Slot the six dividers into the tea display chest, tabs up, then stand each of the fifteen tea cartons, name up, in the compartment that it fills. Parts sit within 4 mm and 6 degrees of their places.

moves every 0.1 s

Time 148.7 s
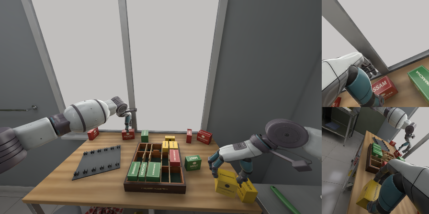C520 R567601328500600502407499537062t521517653i530600655m505600655e668557238 L436611433500600499513499401066t522485653i530399655m505399654e377558310 E502520

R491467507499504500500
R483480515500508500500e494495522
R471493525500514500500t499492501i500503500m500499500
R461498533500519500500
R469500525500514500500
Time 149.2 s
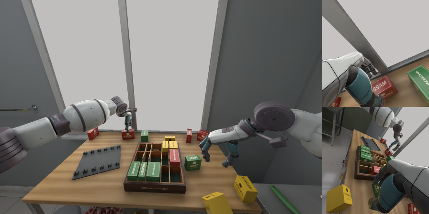C520 R555590338500600500416500555049t521525653i529593654m506595654e663556253 L436610433500600499513499401066t522485653i530399655m505399654e376558310 E502520

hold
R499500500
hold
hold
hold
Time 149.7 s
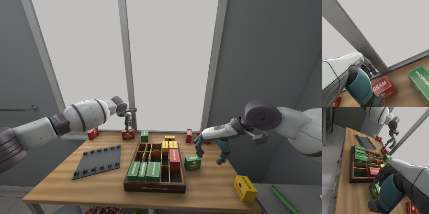C520 R552590340500600501419500559052t521522653i529594654m506595654e661556257 L436610433500600499513499401066t522485653i530399655m505399654e376558310 E502520

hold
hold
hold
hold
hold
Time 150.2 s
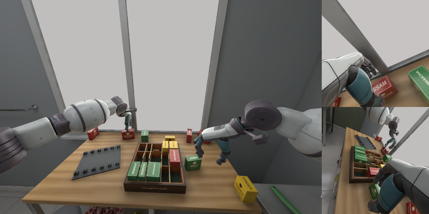C520 R552590340500600501419500558052t521522653i529594654m506595654e661556257 L436611433500600499513499401066t522485653i530399655m505399654e376558310 E502520

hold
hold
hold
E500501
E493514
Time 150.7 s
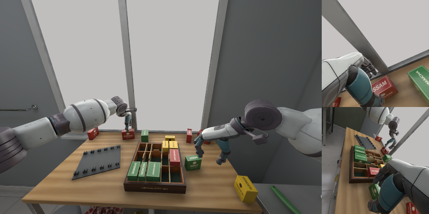C520 R552590340500600501419500558052t521522653i529594654m506595654e661556257 L436611433500600499513499401066t522485653i530399655m505399654e376558310 E502520

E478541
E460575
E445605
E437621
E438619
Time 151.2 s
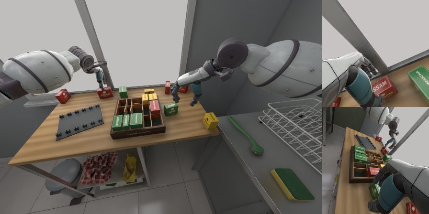C546 R523580352500600501407500538052t521522653i529594654m506595654e649545296 L389600415500600499536499407066t522485653i530399655m505399654e360547281 E489546

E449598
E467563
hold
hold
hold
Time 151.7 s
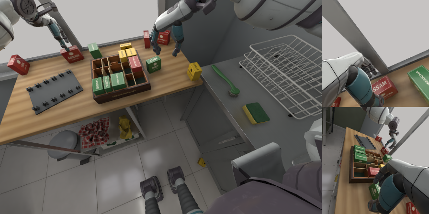C562 R505574358500600501403500524052t521522653i529594654m506595654e638539321 L363594400500600499550499413066t522485653i530399655m505399654e354542264 E480562

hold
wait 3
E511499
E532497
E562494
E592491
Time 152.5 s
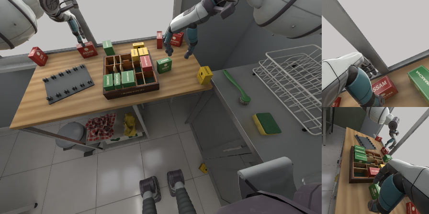C562 R518574356500600501406500534052t521522653i529594654m506595654e647540306 L382594414500600499540499408066t522485653i530399655m505399654e358542279 E486561

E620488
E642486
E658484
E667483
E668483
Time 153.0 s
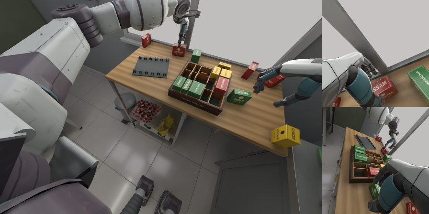C557 R604576300501600501462500592052t521522653i529594654m506595654e653541172 L554596440499600499459499409066t522485653i530399655m505399654e439543366 E534557

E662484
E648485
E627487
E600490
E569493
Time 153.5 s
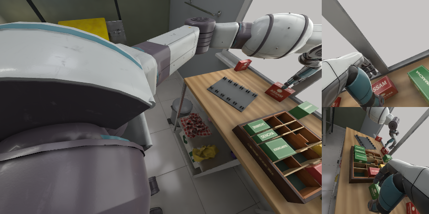C553 R624577214501600500532500595052t521522653i529594654m506595654e577543084 L678597352499600500409499458066t522485653i530399655m505399654e543545372 E575553

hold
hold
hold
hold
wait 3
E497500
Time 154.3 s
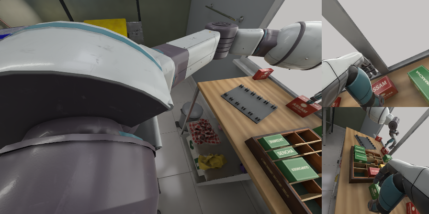C552 R622577202501600500540500592052t521522653i529594654m506595654e564543078 L688598335499600500406499466066t522485653i530399655m505399654e555545367 E580552

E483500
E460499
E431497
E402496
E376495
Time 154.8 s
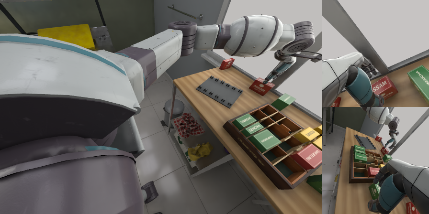C552 R625578240501600500511500599052t521522653i529594654m506595654e606543104 L648598387499600500421499439066t522485653i530399655m505399654e511545377 E562551

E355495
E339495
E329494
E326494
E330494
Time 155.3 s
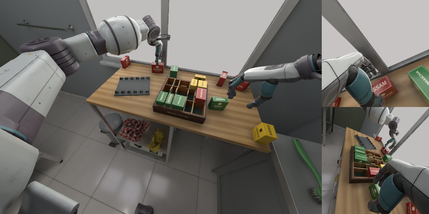C550 R581578325500600501438500578052t521522653i529594654m506595654e663544214 L495598445500600499486499401066t522485653i530399655m505399654e404546343 E518550

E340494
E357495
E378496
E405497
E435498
